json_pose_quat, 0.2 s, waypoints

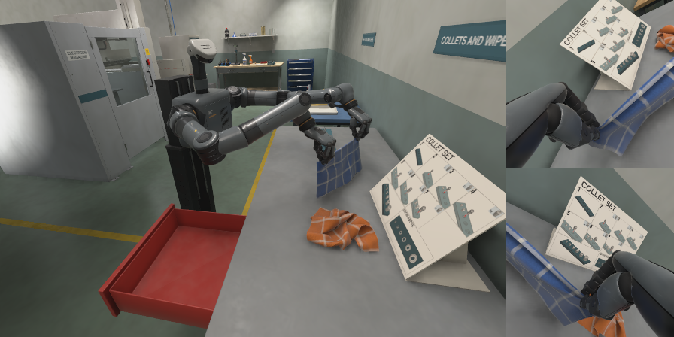R 665 -124 1023, 7 -1 -100, 98 -20 7, 0, tips 17 36 123, 24 49 125, 6 47 124, -14 43 56. L 769 159 1023, 7 -3 -100, -89 45 -7, 0, tips 17 -36 124, 24 -49 125, 6 -46 123, -14 -43 56. Base. Camera 765 -947 1430, -39 79 -48, 91 42 -5
{"right": {"position": [0.665, -0.124, 1.023], "rotation": [0.027, 0.773, 0.633, 0.023], "gripper": 0.000, "thumb": [0.017, 0.036, 0.123], "index": [0.024, 0.049, 0.125], "middle": [0.006, 0.047, 0.124], "ring": [-0.014, 0.043, 0.056]}, "left": {"position": [0.769, 0.159, 1.023], "rotation": [0.021, -0.525, 0.850, -0.029], "gripper": 0.000, "thumb": [0.017, -0.036, 0.124], "index": [0.024, -0.049, 0.125], "middle": [0.006, -0.046, 0.123], "ring": [-0.014, -0.043, 0.056]}, "base": [0.000, 0.000, 0.000]}

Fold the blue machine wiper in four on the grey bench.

{"right": {"position": [0.627, -0.112, 1.006], "rotation": [0.024, 0.773, 0.633, 0.017], "thumb": [0.023, 0.075, 0.102], "index": [0.022, 0.028, 0.113], "middle": [0.006, 0.031, 0.113], "ring": [-0.013, 0.042, 0.056]}, "left": {"position": [0.732, 0.175, 1.006], "rotation": [0.018, -0.525, 0.850, -0.023], "thumb": [0.023, -0.078, 0.102], "index": [0.022, -0.027, 0.114], "middle": [0.006, -0.031, 0.113], "ring": [-0.013, -0.043, 0.056]}, "base": [0.000, 0.000, 0.001]}
